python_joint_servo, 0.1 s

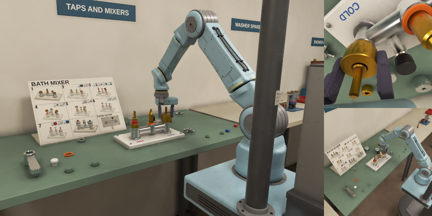R joints -7 36 -6 99 -9 52 5, 585 23 105, 0 0 -100, 36 93 0, 47. Torso joints 531. Base. Camera -388 697 397, 80 -56 -21, -57 -82 1
arm.servo_j([-0.120, 0.628, -0.110, 1.732, -0.149, 0.915, 0.095])
arm.gripper.move(0.047)
torso.move(0.531)
base.move(0.000, 0.000, 0.000)

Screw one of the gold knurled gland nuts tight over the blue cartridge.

arm.servo_j([-0.200, 0.654, -0.247, 1.698, -0.045, 0.947, 0.472])
arm.gripper.move(0.037)
